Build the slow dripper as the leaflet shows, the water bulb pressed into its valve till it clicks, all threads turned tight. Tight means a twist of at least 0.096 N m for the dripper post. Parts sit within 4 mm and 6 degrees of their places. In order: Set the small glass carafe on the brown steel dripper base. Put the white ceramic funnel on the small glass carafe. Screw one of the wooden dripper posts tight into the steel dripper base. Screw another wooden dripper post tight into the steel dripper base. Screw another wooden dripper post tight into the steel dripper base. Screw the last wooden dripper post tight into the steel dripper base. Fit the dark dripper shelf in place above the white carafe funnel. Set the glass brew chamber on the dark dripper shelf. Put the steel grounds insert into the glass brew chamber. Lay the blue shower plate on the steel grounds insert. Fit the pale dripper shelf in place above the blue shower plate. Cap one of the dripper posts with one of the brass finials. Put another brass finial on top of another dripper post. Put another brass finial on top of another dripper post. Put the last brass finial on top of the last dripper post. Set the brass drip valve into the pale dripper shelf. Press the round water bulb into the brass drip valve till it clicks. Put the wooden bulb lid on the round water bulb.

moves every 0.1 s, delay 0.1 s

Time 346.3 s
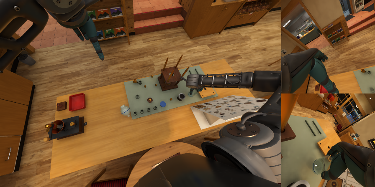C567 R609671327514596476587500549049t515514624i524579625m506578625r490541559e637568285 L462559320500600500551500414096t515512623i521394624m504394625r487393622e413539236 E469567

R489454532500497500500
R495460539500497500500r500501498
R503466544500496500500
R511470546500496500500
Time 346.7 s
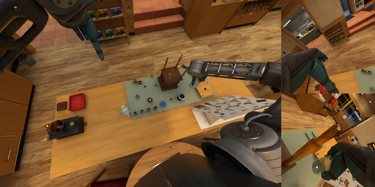C567 R605652340515596476585500552049t515514624i524579625m506578625r490542557e637564285 L461559320500600500551500414096t515512623i521394624m504394625r487393622e412539236 E469567

R512472546500496500500
R504474541500496500500
R491476532500496500500
R474480520501495500500
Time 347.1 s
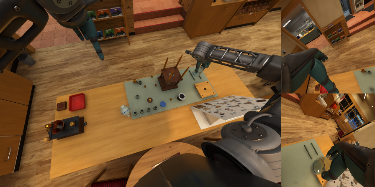C567 R609640359516596477582500557049t515514624i524579625m506578625r490542556e636567287 L462559320500600500551500414096t515512623i521394624m504394625r487393622e412539236 E469567

R458483508501495499500
R447486499500495499500
R444488495500496500500
R448490494500497500500
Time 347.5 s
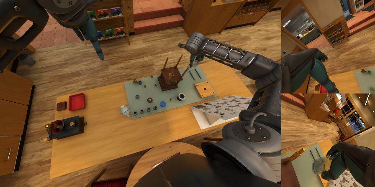C567 R594632364518596478578500563049t514514624i524579625m506578625r490542556e630577294 L462559320500600500551500414096t515512623i521394624m504394625r487393622e412539236 E469567

R456494495500497500500e478512518
R462497496500497500500e481496518
R467503496500498500500e483493516
R471515496500498500500e484503512
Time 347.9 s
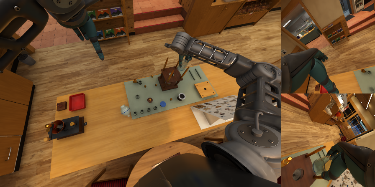C567 R574629362519596479575499566049t514514624i524579625m506578625r490542556e620583302 L462559320500600500551500414096t515512623i521394624m504394625r487393622e413539236 E469567

R478526497e486510508
R488531498
R496524500
hold
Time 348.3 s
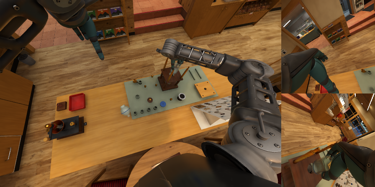C567 R565638360520596479574500568049t514514624i524579625m506578625r490542556e614585306 L462559320500600500551500414096t515512623i521394624m504394625r487393622e413539236 E469567

R501502500
R501500500
R500500500
hold
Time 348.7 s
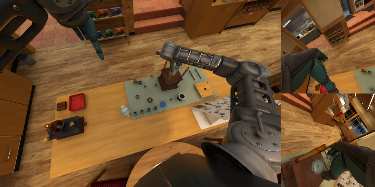C567 R565641360519596479574500568049t514514624i524579625m506578625r490542556e614586306 L462559320500600500551500414096t515512623i521394624m504394625r487393622e413539236 E469567

hold
hold
R500501500
R500503500
R501504500
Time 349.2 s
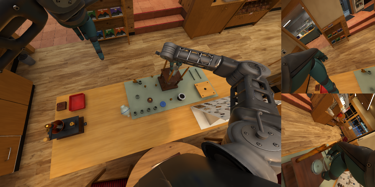C567 R565642360519596479574500568049t514514624i524579625m506578625r490542556e614586306 L462559320500600500551500414096t515512623i521394624m504394625r487393622e413539236 E469567

R501504500
R500504500
R500505500
R500505500
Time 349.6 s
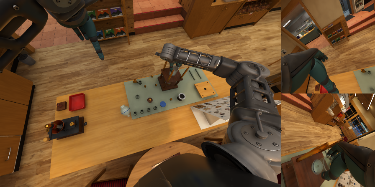C567 R565644360519596479574500568049t514514624i524579625m506578625r490542556e614587306 L462559320500600500551500414096t515512623i521394624m504394625r487393622e413539236 E469567

R500505500
R500505500
R500505500
R500504500
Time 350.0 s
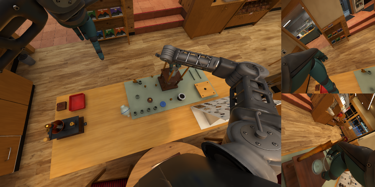C567 R565646360519596479574500568049t514514624i524579625m506578625r490542556e614588306 L462559320500600500551500414096t515512623i521394624m504394625r487393622e413539236 E469567

R500504501
R500503501
hold
hold
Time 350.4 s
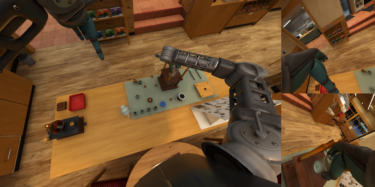C567 R565647361519596480574500568049t514514624i524579625m506578625r490542556e613588306 L462559320500600500551500414096t515512623i521394624m504394625r487393622e413539236 E469567

R500502499499499500500t502511499i500494500m500494499r500501500
Rt501504500i500498500m500498500r500501500
R500501499500500500500t500499500i500501500m500501500r500499500
R500499499t500497500i500503500m500503500r500499500
R500488499t500495500i500505500m500505500
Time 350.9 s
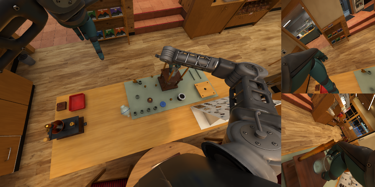C567 R565647361520596479573500568051t514513624i524580625m506579625r490543556e613588306 L462559320500600500551500414096t515512623i521394624m504394625r487393622e413539236 E469567

R500475500t500488500i500512500m500513500r500499504
R501465499t501491500i500509500m500510500r500499506
R502462498r500500507e506480501
R502461497r500499506e506472502
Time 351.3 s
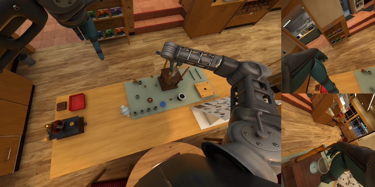C567 R565638360520596480573500568072t514503624i524591625m506590626r490541559e615586306 L462559320500600500551500414096t515512623i521394624m504394625r487393622e413539236 E469567

R503463496r500499504e507467501
R504466494500500501500e508465499
R505467493r500500501e509468497
R505468491e508471494 Le500500500
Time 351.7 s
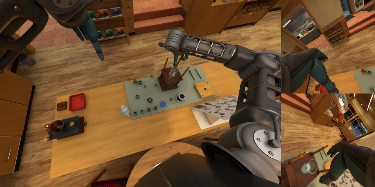C567 R566623358519596480573500568074t515502624i524591625m506591625r490540565e617573306 L462559320500600500551500414096t515512623i521394624m504394625r487393622e412539236 E469567

R505471489e509473492
R505478485501500501500e510477490
R503490480e511487490
R501506475501500501500e512499490
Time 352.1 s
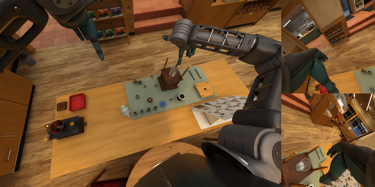C567 R568612353518596480573500568074t515502624i524591625m506591625r490540566e621562303 L462559320500600500551500414096t515512623i521394624m504394625r487393622e412539236 E469567

R498523470501500502500e509506492
R497536468502500502500e508509493
R496541467502500502500
R495542467502500502500
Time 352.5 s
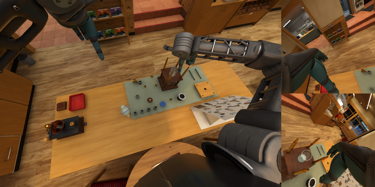C567 R567619341515597483573501568074t515502624i524591625m506591625r490540566e625563299 L462559320500600500551500414096t515512623i521394624m504394625r487393622e412539236 E469567

R496542467501500502500
R497543468501499502500
R498543469502499502500
R503543472502500502500
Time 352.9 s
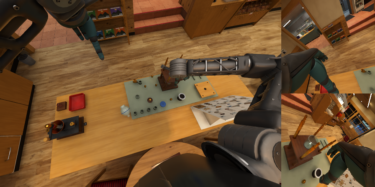C567 R566638327513598485573501569074t515502624i524591625m506591625r490540566e626567298 L462559320500600500551500414096t515512623i521394624m504394625r487393622e413539236 E469567

R513543478502500503500
R525540487502500503500
R536535496503500503500
R540532503503499503500
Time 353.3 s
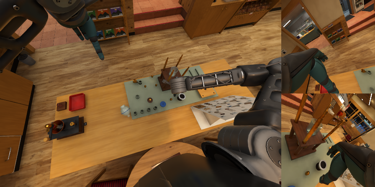C567 R570656318510599488573501569074t515502624i524591625m506591625r490540566e629571295 L462559320500600500551500414096t515512623i521394624m504394625r487393622e413539236 E469567

R539532506503499503500
R530531505503500502500
R517528503502500502500
R506522501
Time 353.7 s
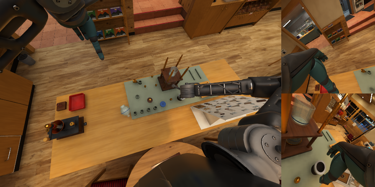C567 R586669320506600493572501569074t515502624i524591625m506591625r490540566e638573284 L462559320500600500551500414096t515512623i521394624m504394625r487393622e412539236 E469567

R502511501501500501500
hold
hold
hold
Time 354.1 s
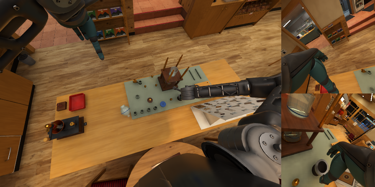C567 R587675320504600494572501569074t515502624i524591625m506591625r490540566e637573285 L462559320500600500551500414096t515512623i521394624m504394625r487393622e413539236 E469567

hold
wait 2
R500508500
R500517500
R500520500
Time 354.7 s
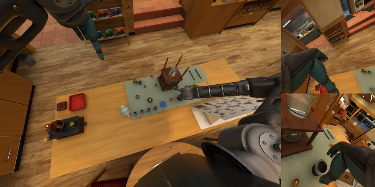C567 R587676320504600494572501569074t515502624i524591625m506591625r490540566e636573286 L462559320500600500551500414096t515512623i521394624m504394625r487393622e413539236 E469567

R500518500
R500511499
hold
R500500500
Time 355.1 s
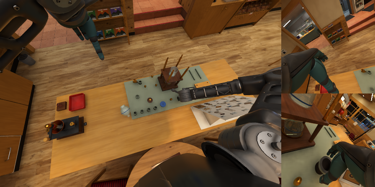C567 R587683320504600494572501569074t515502624i524591625m506591625r490540566e632575291 L462559320500600500551500414096t515512623i521394624m504394625r487393622e413539236 E469567

hold
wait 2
Rt500505500i500495500m500495500
hold
Rt500505500i500495500m500495500
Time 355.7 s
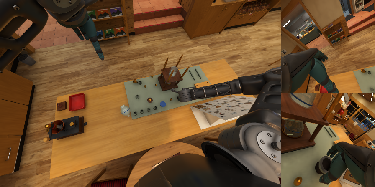C567 R587683320504600494572501569069t515504624i524589625m506589625r490540566e632575291 L462559320500600500551500414096t515512623i521394624m504394625r487393622e413539236 E469567

Rt500505500i500495500m501495500
Rt500505500i500495500m501495500
Rt500505500i500495500m500495500
Rt500505500i500495500m500495500
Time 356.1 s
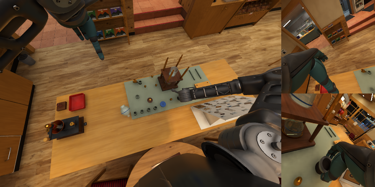C567 R587683320504600494572501569057t515510624i524582625m507582625r490540566e632575291 L462559320500600500551500414096t515512623i521394624m504394625r487393622e413539236 E469567

Rt500504500i500495500m500495500
Rt500501500i500499500m500499500
Rt500506500i499498500m500498499
Rt501512499i499496500m500496499r500500497
Rt501516498i499493499m500494498
Rt501514498r500500497
Rt501515498i500491499m500491498r500500497
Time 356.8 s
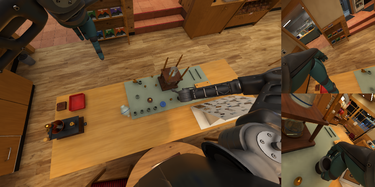C567 R587683320504600494572501569051t515513624i524580626m506580625r490540563e632575291 L462559320500600500551500414096t515512623i521394624m504394625r487393622e413539236 E469567

R500493500
R500480501t500515498r500500497
R501466504500498500500i499492499m499492499r500501497
R503456510500495500500e522490469
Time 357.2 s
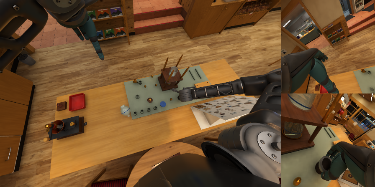C567 R587680320504600494572501569051t515513624i524579625m507579625r490540560e634574288 L462559320500600500551500414096t515512623i521394624m504394625r487393622e413539236 E469567

R506451517500493500500e521487467
R509451522500491500500t501515498r500501498e518488466
R509452526500490500500e515492467
R509453526500489500500
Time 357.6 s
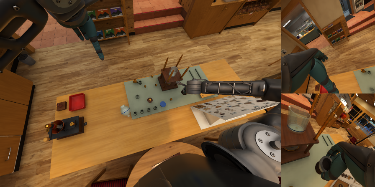C567 R590660327505600494565501576051t515513624i524579625m506579625r490542557e643569274 L462559320500600500551500414096t515512623i521394624m504394625r487393622e413539236 E469567

R508453527500488500500
R510454526500489500500
R510453527500489500500
R509453527500489500500r499501499
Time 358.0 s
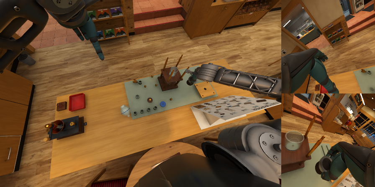C567 R594640338506600496552501586051t515513624i524579625m506579625r490542556e647567263 L462559320500600500551500414096t515512623i521394624m504394625r487393622e412539236 E469567

R505453526501488500500e501504495
R498453526501488500500
R488455524500487500500
R476459522500486500500
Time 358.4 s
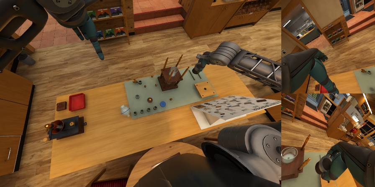C567 R596620349506600497537500593051t515513624i524579625m506579625r489543555e647568261 L462559320500600500551500414096t515512623i521394624m504394625r487393622e413539236 E469567

R465466517500487500500
R457472513500488500500
R454482510500489500500
R455494508500490500500
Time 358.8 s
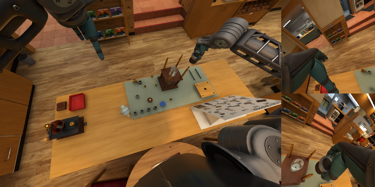C567 R583604357507600499518500598051t515513624i524579625m506579625r489543555e643567273 L462559320500600500551500414096t515512623i521394624m504394625r487393622e413539236 E469567

R462510506500491500500
R471526504500494501500
R483539502500496501500
R492548501
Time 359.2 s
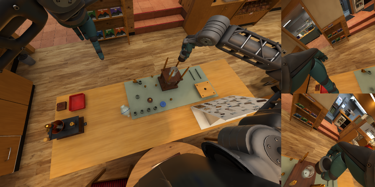C567 R566607360507600499505500600051t515513624i524579625m506579625r489543555e637567284 L462559320500600500551500414096t515512623i521394624m504394625r487393622e413539236 E469567

R498547500
R500538500
R501524500
R501511500
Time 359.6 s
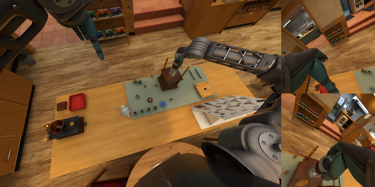C567 R564626360507600499504501600051t515513624i524579625m506579625r489543555e636568286 L462559320500600500551500414096t515512623i521394624m504394625r487393622e413539236 E469567

R500502500
hold
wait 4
R500501500
R501503501
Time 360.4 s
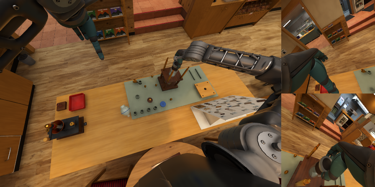C567 R564629360506600499504500600051t515513624i524579625m506579625r489543555e636568286 L462559320500600500551500414096t515512623i521394624m504394625r487393622e413539236 E469567

R501505501499500500500
R501505500
R500505500499500500500
R500505500
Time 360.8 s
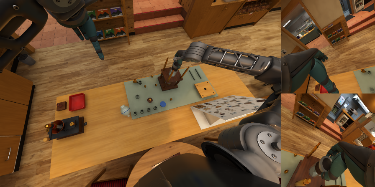C567 R565631360506600498504501600051t515513624i524579625m506579625r489543555e636568286 L462559320500600500551500414096t515512623i521394624m504394625r487393622e413539236 E469567

R500505500
R500506500
R500506500
R500505500
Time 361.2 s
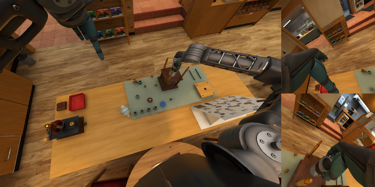C567 R565633360506600498504502600051t515513624i524579625m506579625r489543555e636569287 L462559320500600500551500414096t515512623i521394624m504394625r487393622e413539236 E469567

R500505500
R500505500
R500505500
R500505500t500515498i499492499m501493498
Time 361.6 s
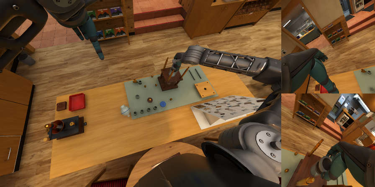C567 R565635360506600498504502600051t515513624i524579625m506579625r489543555e636569287 L462559320500600500551500414096t515512623i521394624m504394625r487393622e413539236 E469567

R500506500
R500506500
R500505500
R500505500
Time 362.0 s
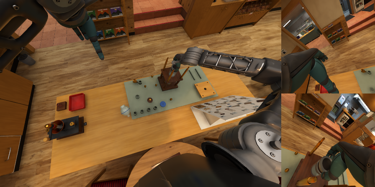C567 R565638360506600498504502600051t515513624i524579625m507579625r489543555e635569287 L462559320500600500551500414096t515512623i521394624m504394625r487393622e413539236 E469567

R501505500
R501505500
R500505500
R499505500
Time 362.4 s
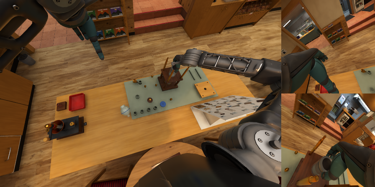C567 R565640360506600498504502600051t515513624i524579625m507579625r489543555e635569288 L462559320500600500551500414096t515512623i521394624m504394625r487393622e413539236 E469567

R500505500
R500506500
hold
R500502500
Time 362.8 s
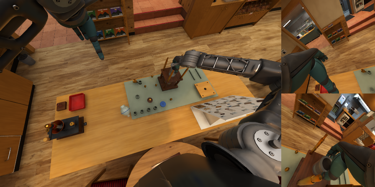C567 R565642360506600498504502600051t515513624i524579625m507579625r489543555e635570288 L462559320500600500551500414096t515512623i521394624m504394625r487393622e413539236 E469567

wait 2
Rt501512499i499494499m500495499
Rt500504500i500498500m500498500
Rt500499500i500501500m500501500
R500499500t500497500i500503500m500503500
R500487500t500495500i500505500m500505500
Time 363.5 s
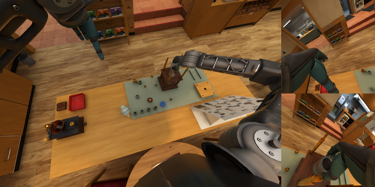C567 R565642360506600498504501600053t515511624i524579625m507579625r489543555e635570288 L462559320500600500551500414096t515512623i521394624m504394625r487393622e413539236 E469567

R500471500t500491500i500510500m500510500r500498504
R499456500t500494500i500508500m500508500r501497506
R497448499t500498500i500504500r501498508
R490450495500497500500
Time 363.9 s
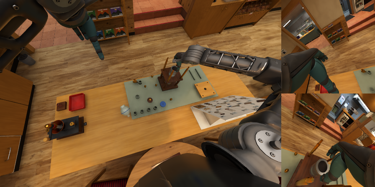C567 R565632360506600498504502600070t515504624i524589625m507589625r490541559e636568286 L462559320500600500551500414096t515512623i521394624m504394625r487393622e413539236 E469567

R481459490500495500500r500500504
R470476483500493499500
R461493478500490499500r500500502
R456508475500489500500
